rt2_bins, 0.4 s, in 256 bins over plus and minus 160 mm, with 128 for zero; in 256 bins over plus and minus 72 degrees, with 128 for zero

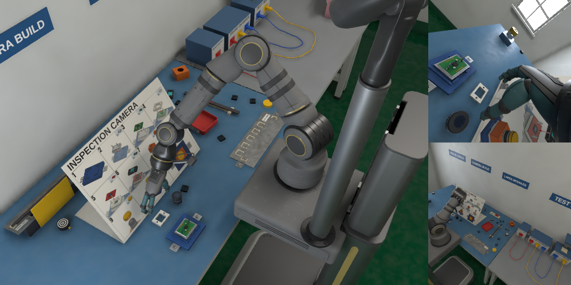R 384 263 76, 0 0 -100, 1 100 0, 79, tips 13 -6 104, 18 84 105, 4 87 105. Base. Camera -107 758 1092, 34 -57 -75, -86 -52 0

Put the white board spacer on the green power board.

0 120 138 91 128 128 129 60 128 130 128 128 126 128 128 123 128 128 128 128
